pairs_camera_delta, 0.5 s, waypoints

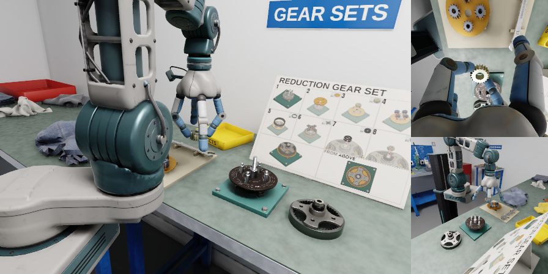R -20 -16 672, -3 93 36, 99 -3 16, 37, tips 0 -27 157, 97 0 156, 0 29 157, -97 0 156. Base. Camera 371, 4 -93 -36

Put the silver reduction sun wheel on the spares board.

position x=-117 y=+14 z=+57 rotation rx=-0.2 ry=-0.2 rz=+0.4 grip=-15 thumb thumb_x=+0 thumb_y=+12 thumb_z=-4 index index_x=+0 index_y=+0 index_z=+0 middle middle_x=+0 middle_y=-20 middle_z=-8 ring ring_x=+0 ring_y=+0 ring_z=+0 | base forward=+0 left=+0 turn_left=+0.0
